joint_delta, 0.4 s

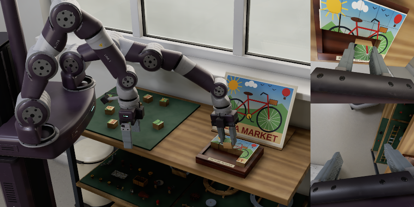R joints -22 20 1 131 0 28 22, 342 -75 251, 0 0 -100, 0 100 0, 94. L joints 1 68 25 30 6 47 -112, 652 183 92, 18 -7 -98, 94 -29 19, 35. Torso joints 749. Base. Camera 739 -1333 1085, -21 85 -48, 98 21 -6

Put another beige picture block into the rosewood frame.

R500500500500501501499500 L494546473460530473446492 B500500500
